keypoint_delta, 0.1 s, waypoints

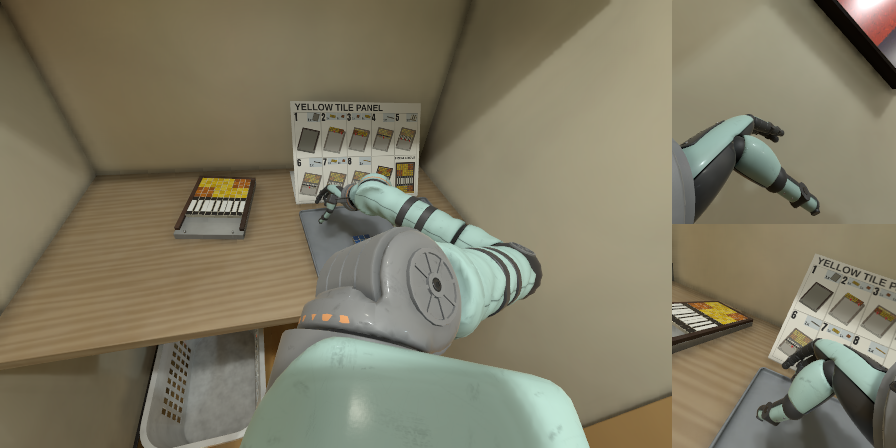R 3 489 595, -48 88 4, -19 -14 97, 39, tips 12 4 105, 13 74 106, 5 37 62. L -360 411 -300, -64 -17 75, 70 25 66, 81, tips 13 10 103, 18 -89 104, 3 -89 105. Base. Head -78 41. Camera 1401, 6 67 74, 100 -10 0

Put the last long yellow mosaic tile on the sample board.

R547497502508504500507507491t500500500i500500500m500499500 L500500500500500500500500500 B500500500 E500500
